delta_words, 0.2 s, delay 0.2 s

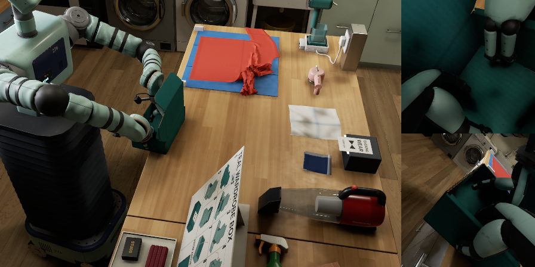R -176 1040 1084, 0 100 3, 31 -2 95, 18, tips 13 32 104, 18 62 105, 4 63 104. L -142 1038 1196, -32 93 15, -84 -36 41, 62, tips 13 -3 105, 18 -77 106, 4 -77 105. Base. Camera 1966, 1 67 74, 100 -2 0

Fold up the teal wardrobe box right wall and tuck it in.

R right 1 down 2 near 3 tipaway 11 tipright 3 close 17t504528485i499484496m500493499 L left 1 down 13 away 3 tipaway 1 tipleft 2 open 5t500499500i500493499m500496500 B500500500
